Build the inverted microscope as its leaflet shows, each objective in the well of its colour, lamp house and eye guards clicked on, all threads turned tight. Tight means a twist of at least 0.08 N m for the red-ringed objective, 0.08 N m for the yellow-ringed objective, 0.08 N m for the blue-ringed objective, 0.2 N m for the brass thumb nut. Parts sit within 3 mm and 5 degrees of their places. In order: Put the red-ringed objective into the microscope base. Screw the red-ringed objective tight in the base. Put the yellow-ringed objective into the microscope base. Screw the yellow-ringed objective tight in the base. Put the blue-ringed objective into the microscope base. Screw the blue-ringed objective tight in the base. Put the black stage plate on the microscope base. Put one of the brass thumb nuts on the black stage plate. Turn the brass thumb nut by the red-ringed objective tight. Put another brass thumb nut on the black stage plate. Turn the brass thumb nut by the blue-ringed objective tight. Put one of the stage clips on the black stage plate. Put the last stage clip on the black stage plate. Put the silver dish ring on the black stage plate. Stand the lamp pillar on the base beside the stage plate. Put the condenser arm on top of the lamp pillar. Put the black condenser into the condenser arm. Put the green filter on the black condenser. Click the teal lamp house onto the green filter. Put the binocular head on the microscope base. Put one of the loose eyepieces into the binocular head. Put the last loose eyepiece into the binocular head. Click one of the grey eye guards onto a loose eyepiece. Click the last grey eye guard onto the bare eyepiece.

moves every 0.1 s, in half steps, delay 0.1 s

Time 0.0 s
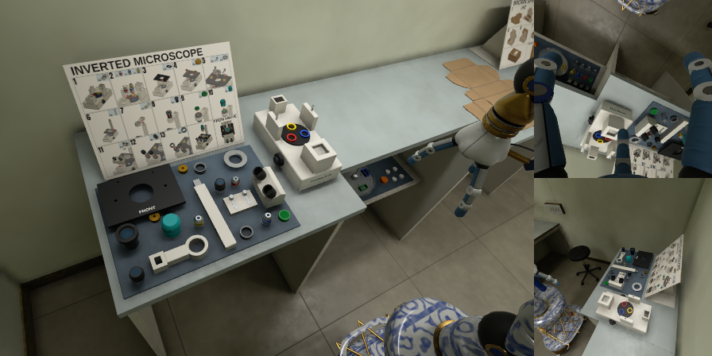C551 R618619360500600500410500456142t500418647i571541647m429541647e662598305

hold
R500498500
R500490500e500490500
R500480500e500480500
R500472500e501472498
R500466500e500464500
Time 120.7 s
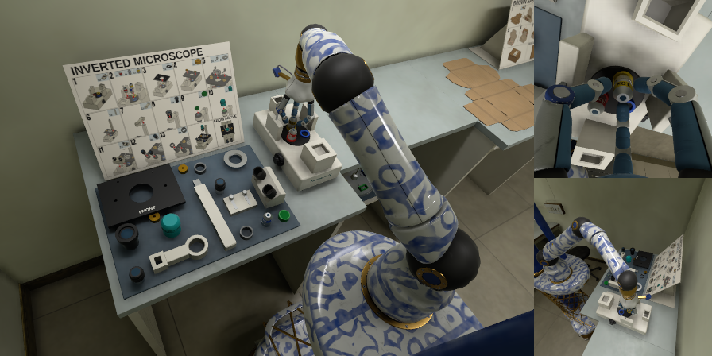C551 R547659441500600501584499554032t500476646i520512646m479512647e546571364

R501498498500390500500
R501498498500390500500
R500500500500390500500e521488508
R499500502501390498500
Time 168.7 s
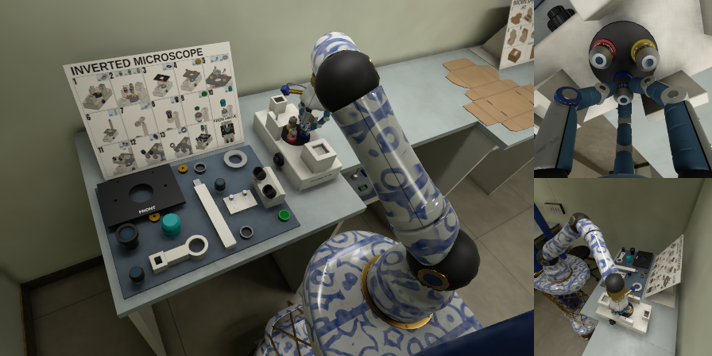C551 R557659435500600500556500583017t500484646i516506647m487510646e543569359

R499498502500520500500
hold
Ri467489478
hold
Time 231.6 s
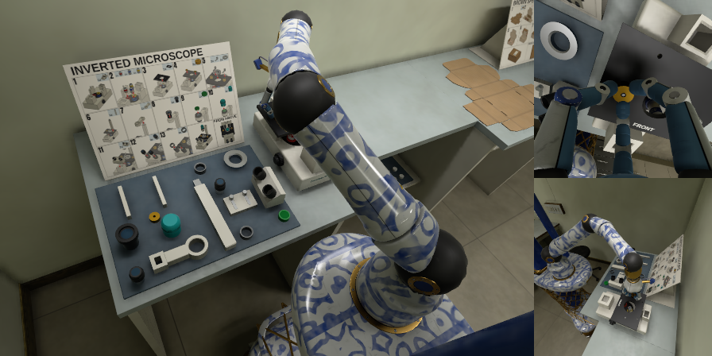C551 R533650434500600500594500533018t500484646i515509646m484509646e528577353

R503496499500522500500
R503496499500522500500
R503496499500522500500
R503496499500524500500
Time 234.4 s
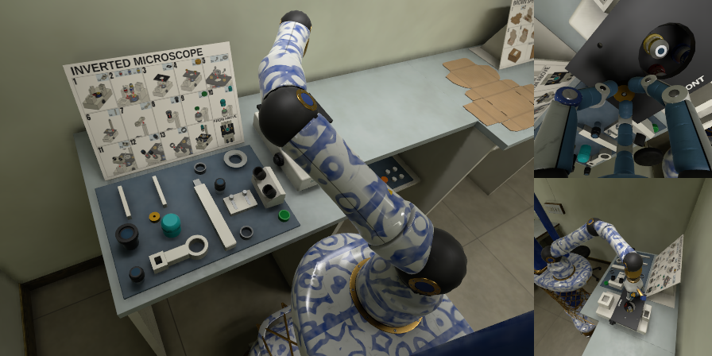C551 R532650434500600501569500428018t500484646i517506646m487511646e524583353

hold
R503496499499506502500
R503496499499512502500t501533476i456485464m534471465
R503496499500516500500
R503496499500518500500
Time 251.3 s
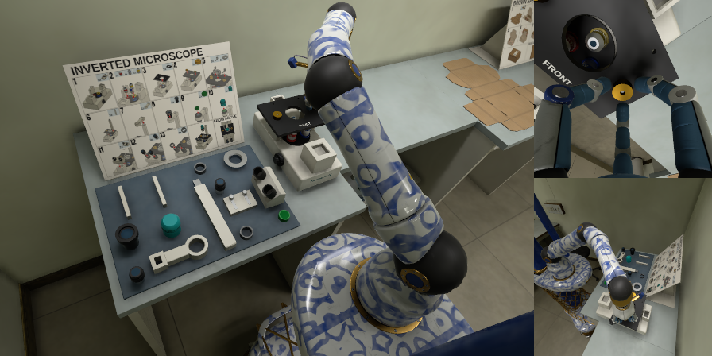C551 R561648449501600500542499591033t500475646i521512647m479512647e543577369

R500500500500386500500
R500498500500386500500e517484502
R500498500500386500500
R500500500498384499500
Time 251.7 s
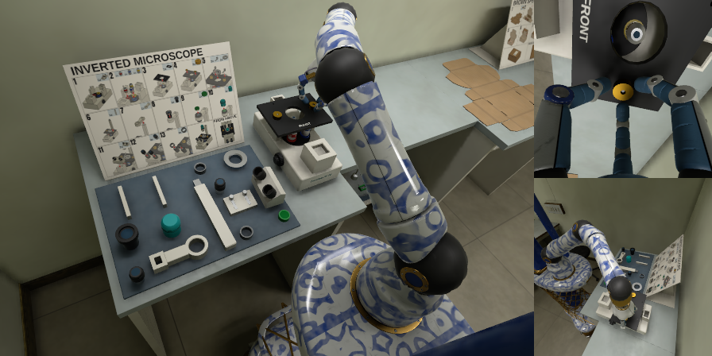C551 R561648449500600501457500590033t500475646i521512647m479512647e547572369

R500500500498384499500e519484502
R500500500500386500500
R498500499500386500500e520484501
R501498498500386500500
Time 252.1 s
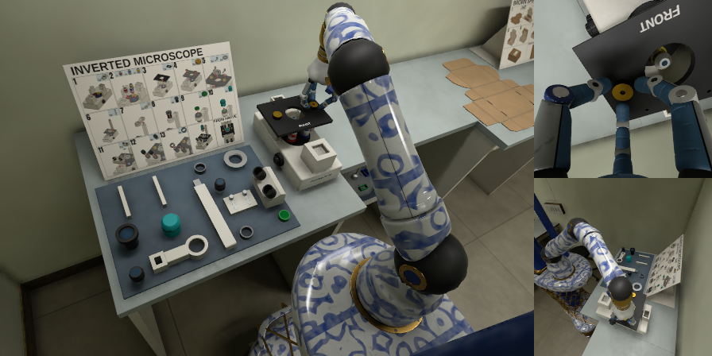C551 R561648449501600500403501524033t500475646i521512647m479512647e552568369

R502500501500386500500e521488501
R502502501500386500500
R500502500500384500500
R500502500500384500500e521490503
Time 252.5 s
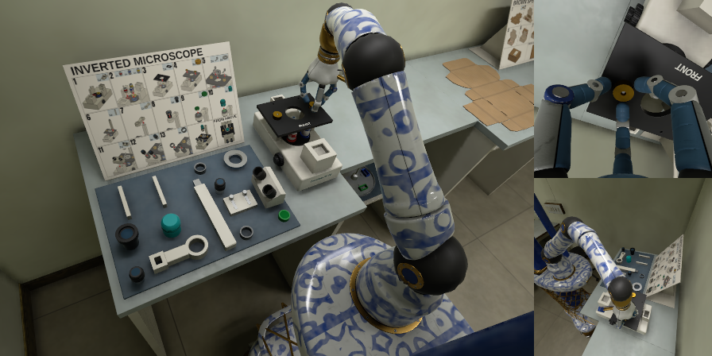C551 R561648449501600500420501440033t500475646i521512647m479512647e557565370

R500504500500412500500
R500502500500460500500
R501500498500490500500
hold
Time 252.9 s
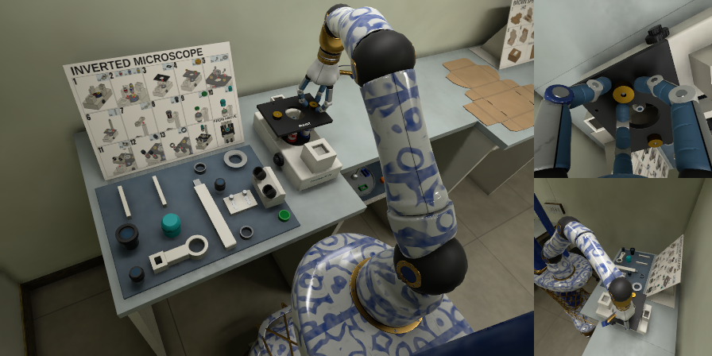C551 R561649449501600500450500413033t500475646i521512647m479512647e559565370

hold
Rt500505500i495497500m505497500
Rt500511500i491495500m509495500
Rt500503499i495497498m505497498
Rt500501500i498499500m502499500
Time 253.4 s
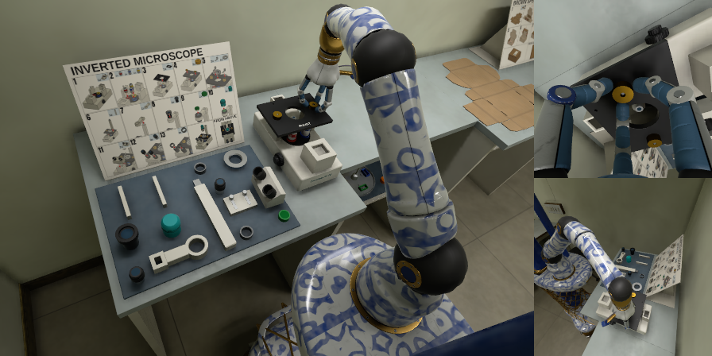C551 R561649449501600500450500413022t500481647i517510647m483510647e559565370

Rt500504498i494496497m507496497
Rt500511496i486492493m514492493
Rt500516493i480488488m521489488
hold
R500498500500526500500i481489489
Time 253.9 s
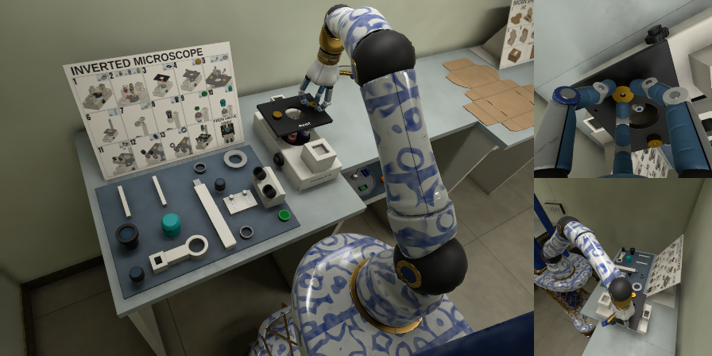C551 R561649449501600500450500413019t500482646i515509646m484509646e559565370

R498498499500574500500
R498498499500606500500m518488489e475512497
R500498500500614500500
R500498500500614500500
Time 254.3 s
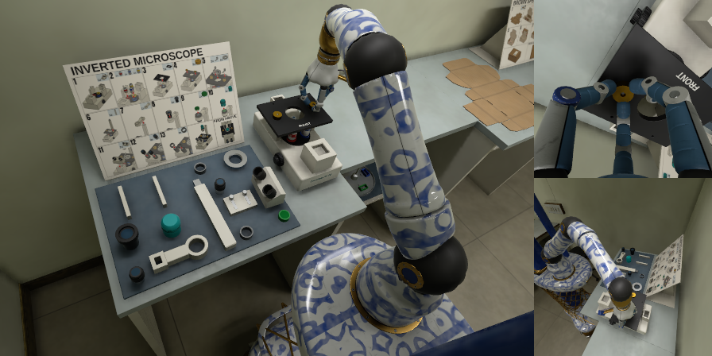C551 R561649449501600500406501466019t500482646i516508646m485509646e555567370

R500498500500614500500e475514497
R500498500500616500500i480491489
R498498499500616500500
R500498500500616500500e477518498
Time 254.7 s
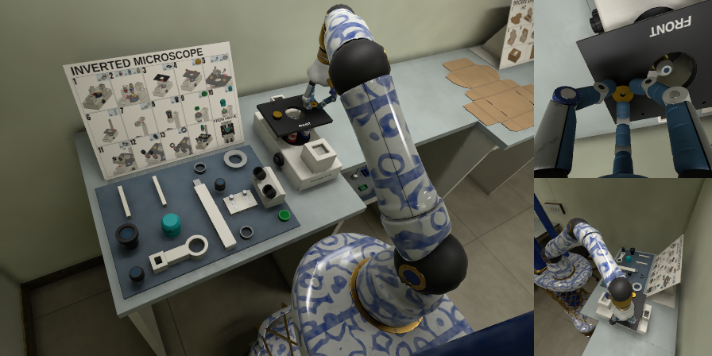C551 R561649449501600500414500552019t500482646i516508646m485509646e550570369

R500498500500616500500
R500498500500614500500
R500498500500614500500e480520499
R500498500500616500500
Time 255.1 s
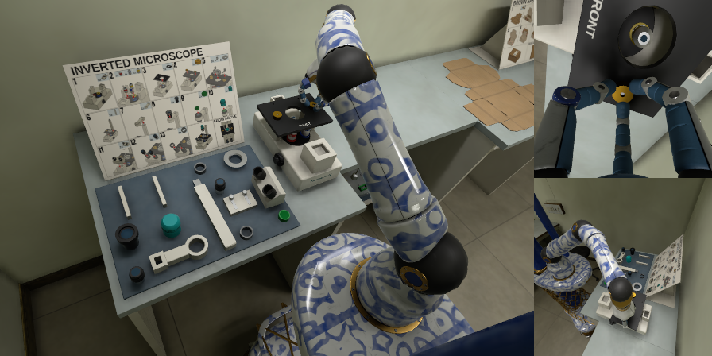C551 R561649449500600500486500599019t500482646i515508646m485509646e545574369

R500498500500616500500e480522499
R500498500500614500500
R498498499500614500500i480492489
R500498500500616500500e487520500
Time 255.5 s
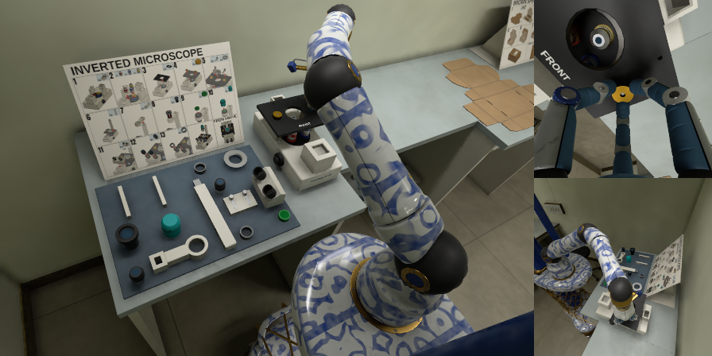C551 R561649449500600500568500574019t500482646i515509646m484509646e542578370

R500498500500616500500
R500498500501614498500
R500498500501614498500e486522502
R500496500500616500500
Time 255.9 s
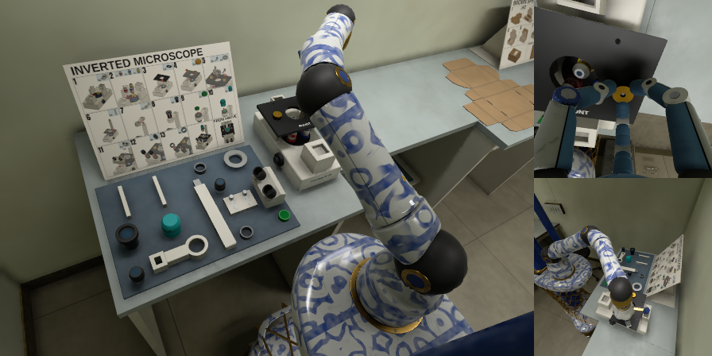C551 R561649449501600500600499494019t500483646i515509646m484509647e539583370

R498498499500616500500e490520502
R501498498500616500500
R501496498500616500500e490520502
R498498499500616500500
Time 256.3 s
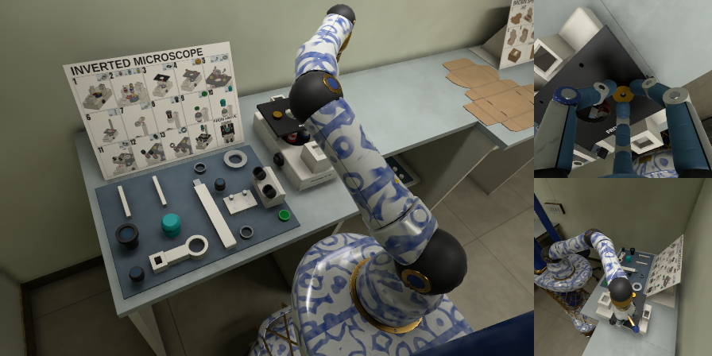C551 R561649449500600500558500419019t500483646i515509646m484509647e537588371

R498498499500614500500
R498496499500588500500
R498496499500542500500
hold
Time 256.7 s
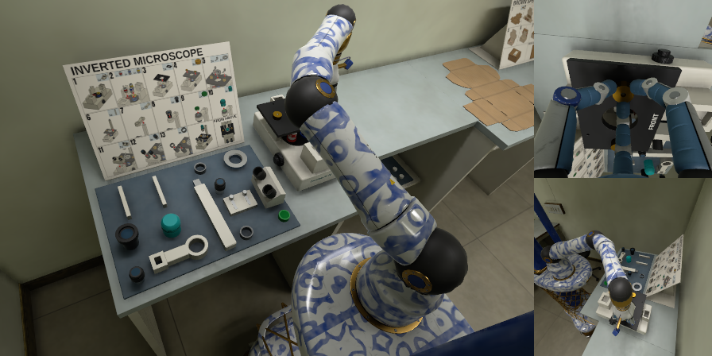C551 R561649449500600500499500400019t500483646i515509646m484509647e536589371

hold
Rt500511495i485493492m514491492
Rt500504499i495497498m505497498
Rt500499500i501500500m499500500
Rt500499500i501501500m499501500
Rt500498499i501501499m498501499
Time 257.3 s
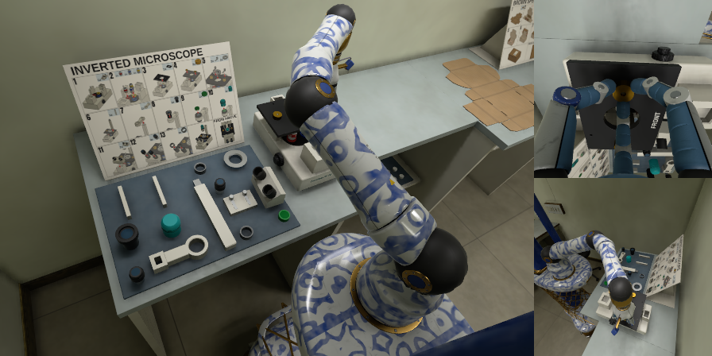C551 R561649449500600500499500400023t500481647i517510647m484510647e536589371

Rt500498499i501501499m498501499
Rt500495499i503503499m495503500
Rt500495501i504503500
Ri503502500
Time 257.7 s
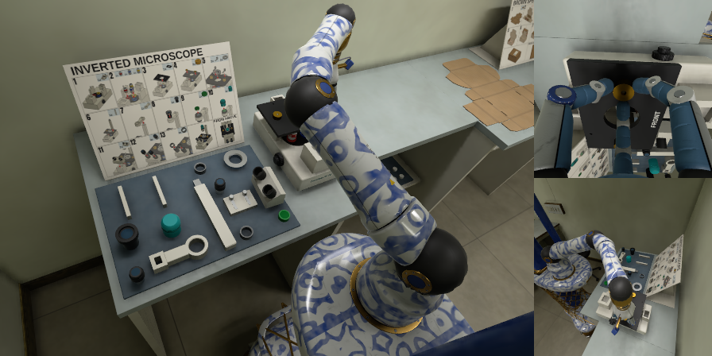C551 R560649449500600500500500400029t500477646i519512646m481511646e536589371

hold
R500500500500492500500e497508501
R500498500500452500500
R500496500500408500500
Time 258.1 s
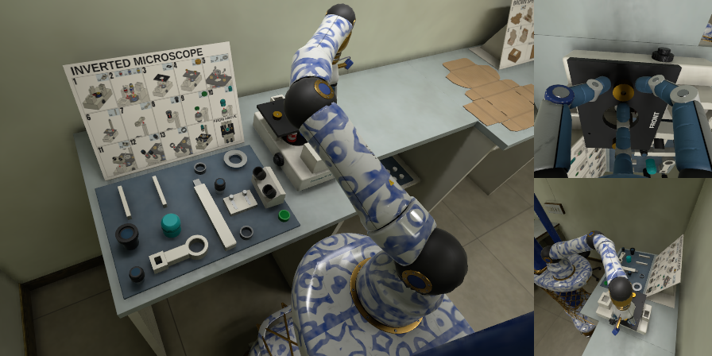C551 R560649449500600500516500401035t500475647i522513646m478513647e536589371

R503494499500388500500e508482497
R501496498500384500500
R500498500500384500500
R500498500500384500500e507484499
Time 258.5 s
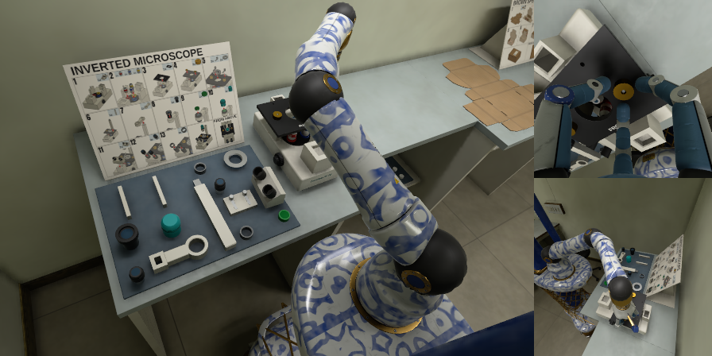C551 R561648448500600500586500449035t500475647i522513646m478513647e538585370

R500498500500386500500
R500500500500386500500
R502500501500384500500e510484498
R500500500500384500500
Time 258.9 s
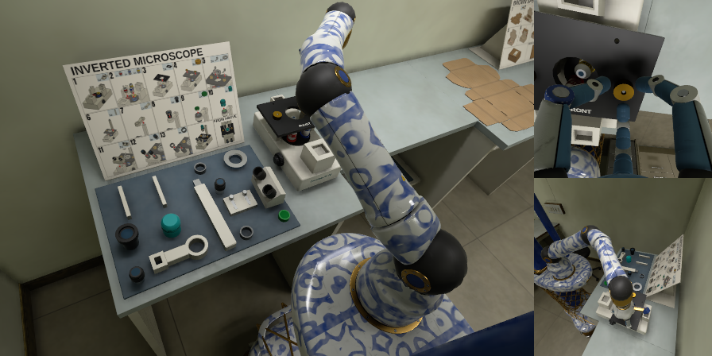C551 R561648449501600500594499534035t500475647i522513646m478513647e540581370

R500498500500384500500
R501498498499384502500e514480498
R500500500500386500500
R500500500500386500500
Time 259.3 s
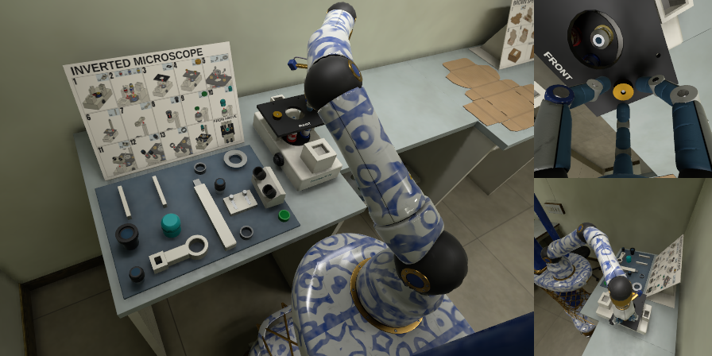C551 R561648448500600500543500590035t500475647i522513646m478513647e542577369

R500498500500384500500e518482500
R500498500500384500500
R500500500500386500500
R500498500500386500500e517482502
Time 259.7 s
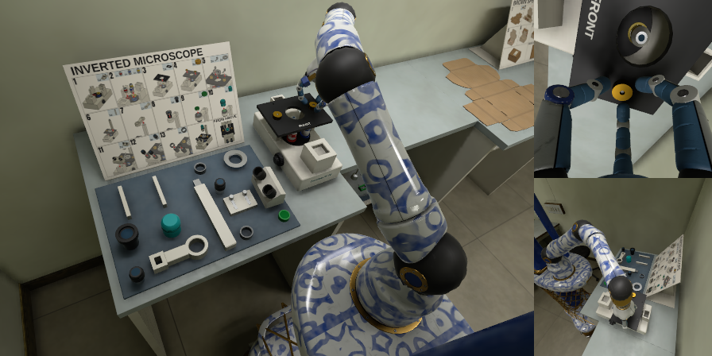C551 R561648449500600500457500590035t500475647i522513646m478513647e546573369

R500498500500384500500
R500500500500384500500
R501500498500384500500e520486501
R501500498500386500500
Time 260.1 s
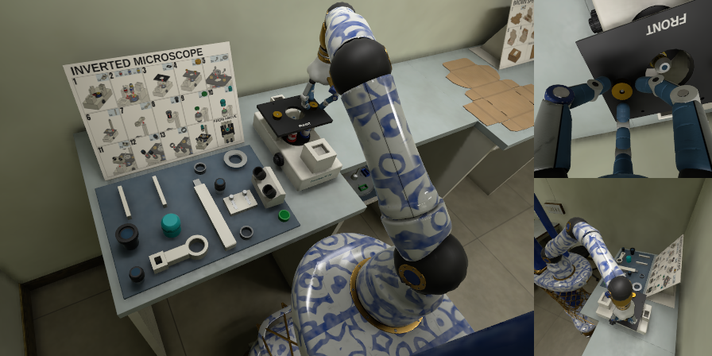C551 R561648448500600500401500512035t500475647i522513646m478513647e552568369

R500500500500386500500
R502500501500384500500
R500502500500384500500e519490502
R498504499500394500500
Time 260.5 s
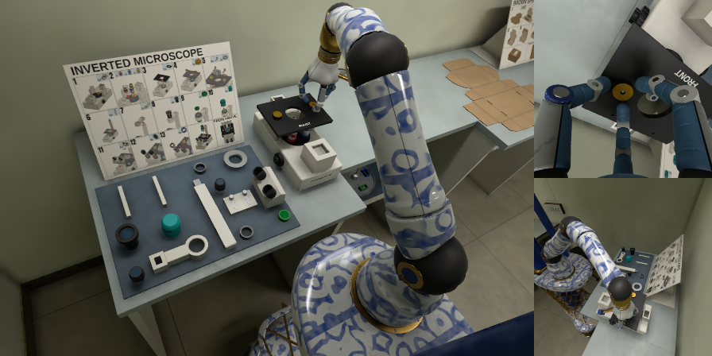C551 R561648449500600500428500431035t500475647i522513646m478513647e557565370

R498504499500434500500
hold
hold
R500500500500500500500
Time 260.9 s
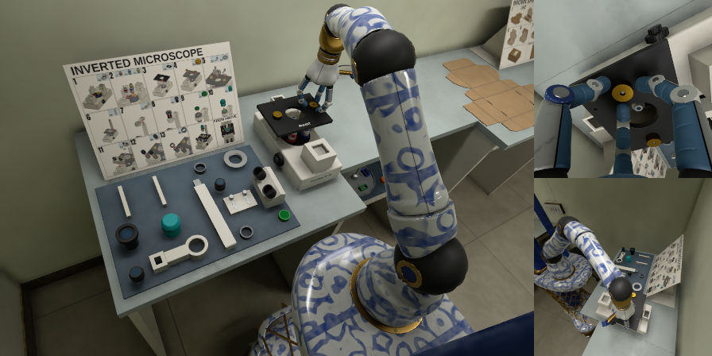C551 R561649448500600500451500413035t500475647i522513646m478513647e559564370

hold
Rt500504500i498499500m502498500
Rt500509500i493496500m507495500
Rt500505500i497498500m503498500
Rt500506497i493496497m507496497
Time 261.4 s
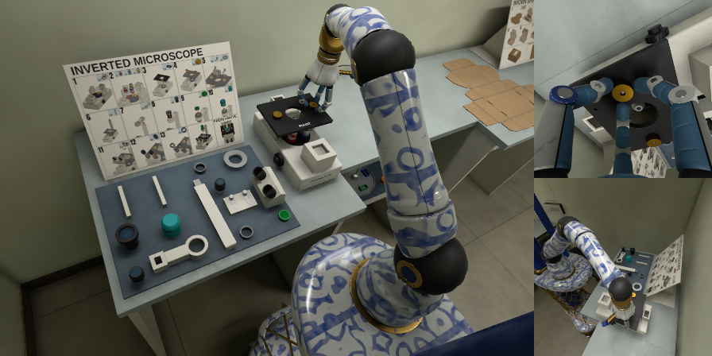C551 R561649449500600500451500413025t500480647i518511647m482510647e559565370

Rt500510495i489493494m512493494
Rt500515492i483490490m518490489
R500498500500508500500m516491491
R500498500500550500500
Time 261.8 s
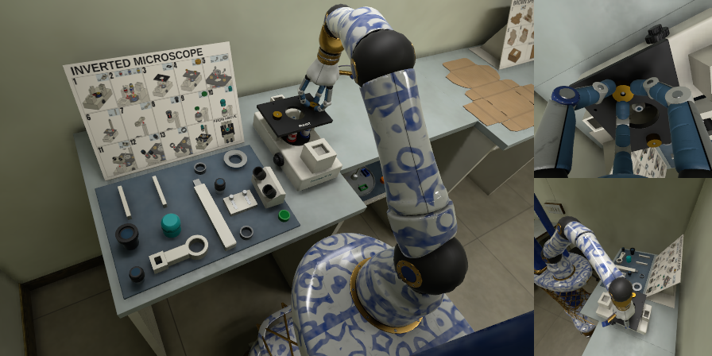C551 R561649449500600500450500413020t500482646i516509645m485509645e559565370

R503498499500594500500t500513494e478510496
R503498499500612500500
R501498498501614498500m515490491
R501498498501614498500
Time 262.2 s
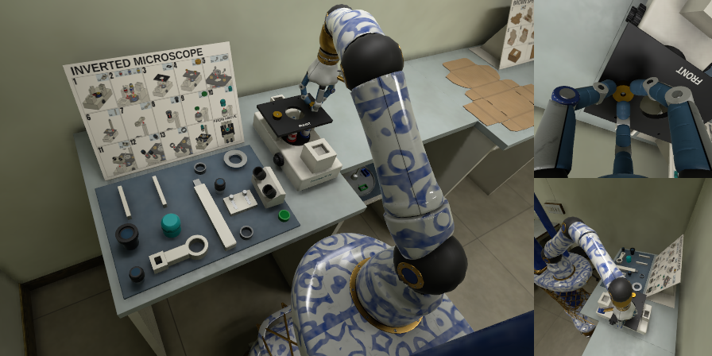C551 R561649449500600500406500465020t500482646i516509645m485509645e555567370

R501498498500616500500e476518499
R500498500500616500500
R500498500500616500500
R501498498500616500500e478518500
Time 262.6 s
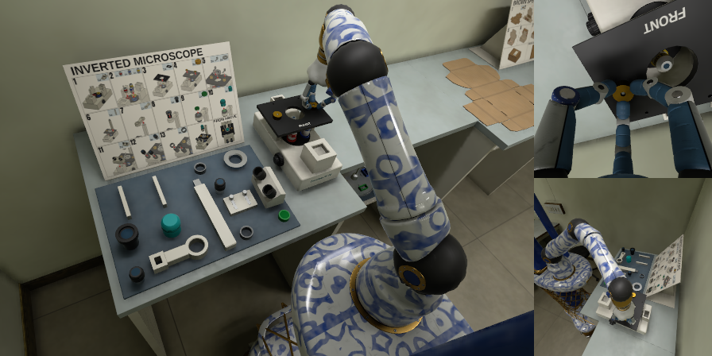C551 R561649449501600500420500560020t500482646i516509645m485509645e549571369

R501498498500614500500
R500498500500614500500
R500498500500616500500e479522501
R500498500500616500500
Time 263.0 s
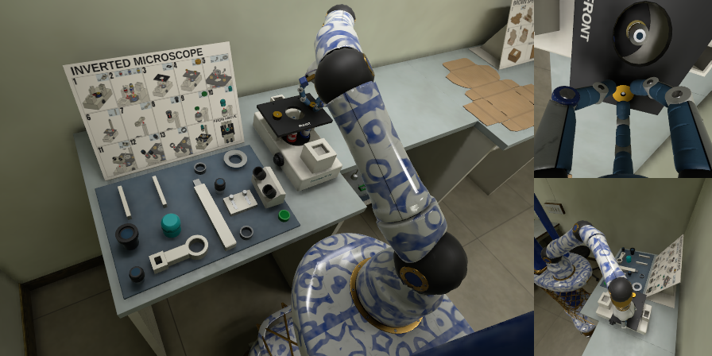C551 R561649449501600500496500600020t500482646i516509645m485509645e545575369

R500498500500616500500
R500498500500614500500e482524500
R500498500500614500500
R500498500501616498500
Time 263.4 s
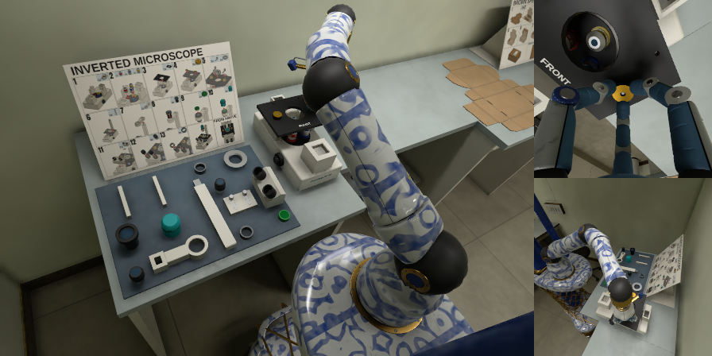C551 R561649449500600499575500566020t500482646i516509645m485509645e541580370

R500498500501616498500e487518500
R500498500500616500500
R500498500502616501500m514489492e488518501
R500498500500616500500
